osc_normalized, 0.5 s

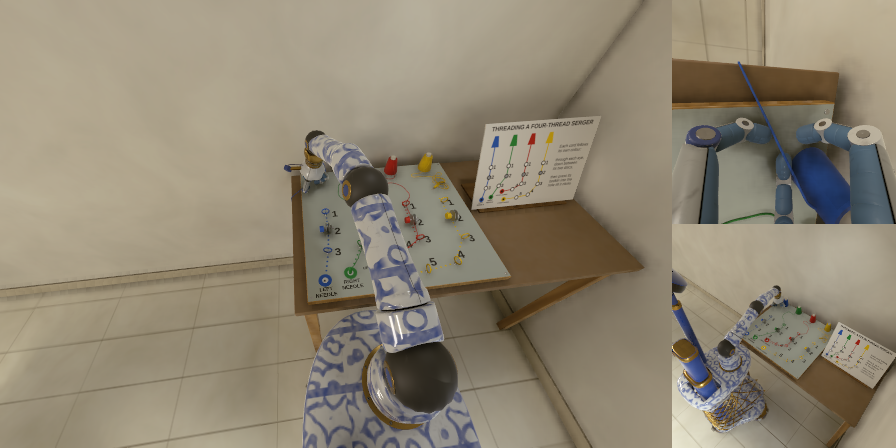R 764 163 789, 32 15 -94, 87 -45 22, 30, tips 0 -23 132, 20 12 133, -20 11 132. Base. Head -6 51. Camera 15 143 1455, 62 -7 -78, -11 -99 0

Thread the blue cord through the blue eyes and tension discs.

[0.000, 0.000, 0.000, 0.000, 0.000, 0.000, 0.80, 0.000, 0.039, 0.000, -0.045, -0.023, 0.001, 0.039, -0.020, 0.000, 0.000, 0.000, 0.000, 0.000, 0.000]
